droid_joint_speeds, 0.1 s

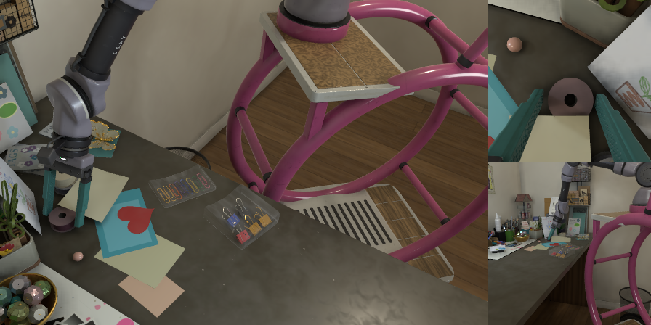R joints -35 68 -18 89 82 30 65, 842 224 773, 23 33 -91, 82 -57 0, 62. Camera 723 881 1498, -26 -69 -67, -96 27 10

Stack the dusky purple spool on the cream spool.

[0.00, 0.00, 0.00, 0.00, 0.00, 0.00, 0.00, 0.30]
